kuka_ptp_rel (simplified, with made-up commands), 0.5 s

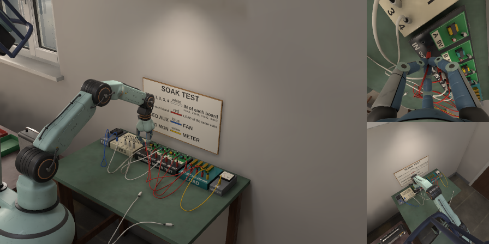R joints -1 45 66 0 59 61, 615 8 103, 1 0 -100, 50 -87 1, 2, tips 0 -8 147, 9 4 147, -7 4 146. Torso joints 262. Base. Camera -738 -1161 1131, 74 51 -45, 58 -81 3

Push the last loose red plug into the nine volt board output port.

PTP_REL {A1 0.18, A2 0.30, A3 0.65, A4 0.03, A5 -0.93, A6 -0.19}
GRIP(0.0)
